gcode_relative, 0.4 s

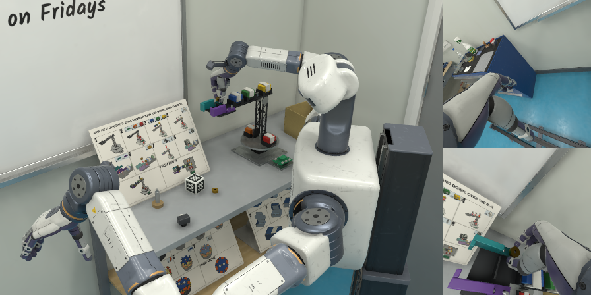R 446 -657 297, 0 0 -100, 67 -74 0, 14, tips 18 27 125, 15 67 126, 7 45 69, -10 42 62, -22 41 55. L 599 309 332, 0 0 -100, -100 0 0, 96, tips 15 12 123, 21 -106 124, 4 -106 125, -13 -107 122, -28 -104 102. Base. Camera 121 1047 1039, 16 -86 -48, -98 -19 1

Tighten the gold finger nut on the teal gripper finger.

T1 G91 G1 X0.0 Y0.0 Z0.0 A0.0 B0.0 C0.0 S4.6
T1 M100 (thumb) -15.4 9.1 0.9
T1 M100 (index) 13.8 -7.9 0.8
